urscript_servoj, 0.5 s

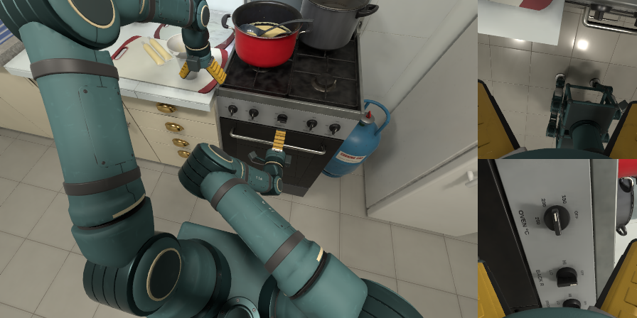R joints -59 105 -44 110 48 -73 -57, 579 -18 802, 100 0 0, 0 0 100, 87. L joints 3 35 -2 86 -22 59 7, 606 264 1009, 0 0 -100, 0 -100 0, 87. Torso joints 99. Camera 75 16 1479, 49 12 -86, 24 -97 0
servoj([-1.0360, 1.8289, -0.7596, 1.9129, 0.8459, -1.2655, -0.9966]) # right
rq_move(1) # right
servoj([0.0509, 0.6163, -0.0366, 1.5025, -0.3852, 1.0280, 0.1206]) # left
rq_move(1) # left
set_torso([0.099])

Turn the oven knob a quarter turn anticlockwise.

halt
